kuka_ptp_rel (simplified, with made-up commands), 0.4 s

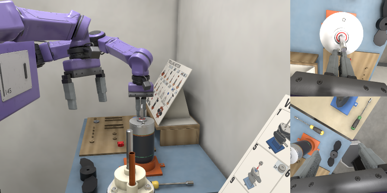R joints 123 46 77 122 -37 -113 -31, 413 -146 335, 13 -11 -98, -63 -77 0, 94. L joints 105 27 71 85 76 95 -59, 552 106 214, 0 0 -100, -99 -10 0, 9. Torso joints 746. Base. Camera 598 -827 535, -3 97 -26, 100 3 0

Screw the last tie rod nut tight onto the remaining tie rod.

L: PTP_REL {A1 0.09, A2 -0.03, A3 -0.12, A4 -0.01, A5 0.14, A6 -0.09, A7 -1.19}
L: GRIP(6.7)
